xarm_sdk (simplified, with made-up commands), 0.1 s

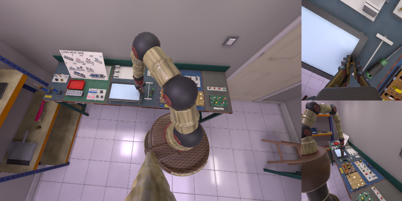R 525 135 38, 1 0 -100, 20 -98 1, 7. Base. Camera 34 179 1053, 34 -10 -93, -27 -96 0
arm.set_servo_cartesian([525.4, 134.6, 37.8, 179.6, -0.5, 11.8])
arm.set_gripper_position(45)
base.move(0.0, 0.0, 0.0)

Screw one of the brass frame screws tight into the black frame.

arm.set_servo_cartesian([525.3, 131.5, 38.1, 179.6, -0.4, -16.7])
arm.set_gripper_position(0)
base.move(-0.1, 0.0, 0.0)
